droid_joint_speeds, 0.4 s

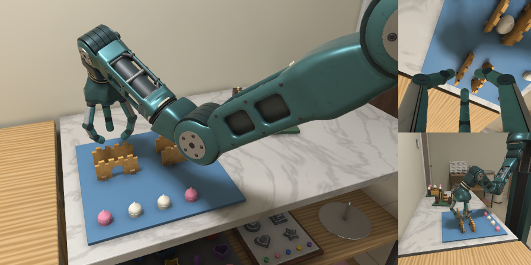R joints -21 44 80 -23 -90 -150, 612 161 97, 0 0 -100, -96 28 0, 45, tips 0 -31 152, 27 16 153, -26 15 152. Torso joints 550. Base. Camera -66 398 514, 69 -51 -52, -60 -80 0

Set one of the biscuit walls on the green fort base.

[-0.03, -0.03, 0.01, -0.02, 0.03, 0.01, 0.70, 0.000, 0.000, 0.000, 0.000, 0.000, 0.000, 0.000, 0.000, 0.000, 0.000, 0.000, 0.000, 0.000]
